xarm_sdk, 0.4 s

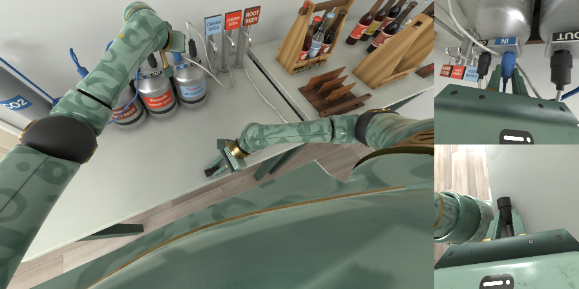R 311 -93 17, -1 68 -74, 100 1 -1, 22. L 692 -108 258, 65 -35 -67, 48 88 0, 22. Base. Camera 132 -25 595, 42 -18 -89, -39 -92 0
right.set_servo_cartesian([310.9, -92.8, 16.7, -179.4, -42.6, 90.1])
right.set_gripper_position(169)
left.set_servo_cartesian([691.6, -107.5, 258.2, 179.8, 47.8, 151.3])
left.set_gripper_position(171)
base.move(0.0, 0.0, 0.0)

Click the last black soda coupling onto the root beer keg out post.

right.set_servo_cartesian([310.5, -92.8, 16.3, -179.3, -42.7, 90.1])
right.set_gripper_position(0)
left.set_servo_cartesian([690.9, -107.8, 259.2, 180.5, 48.3, 151.8])
left.set_gripper_position(286)
base.move(-0.1, 0.1, 0.0)
